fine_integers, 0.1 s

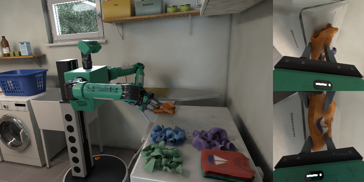R 548 73 27, 84 23 -50, 48 12 87, 40. L 554 169 23, 81 -31 -50, 47 -18 86, 40. Base. Camera 762 -1286 551, -24 93 -26, 97 24 -6
54813,7255,2659,13986,18201,10614,3969,55428,16942,2345,17985,12403,7131,4047,0,0,0

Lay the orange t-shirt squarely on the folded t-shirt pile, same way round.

54581,7192,2965,13992,18218,10597,2770,55211,17097,2640,18021,12384,7207,2847,10,-2,1
